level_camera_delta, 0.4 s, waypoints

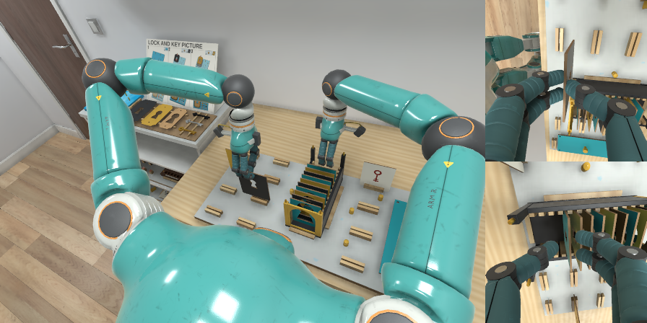R 159 627 593, -5 99 -9, -47 -10 -87, 19, tips 0 -17 145, 12 18 147, -12 19 146. L -73 558 513, -4 99 -10, 47 10 87, 0, tips 0 6 143, 12 -8 145, -12 -7 145. Base. Camera 798, -11 71 70, 99 16 0

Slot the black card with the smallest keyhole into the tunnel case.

R645509490500500500499t500500500i500499500m500499500 L645459569501499501500t500476486i500519491m500521489 B500500500
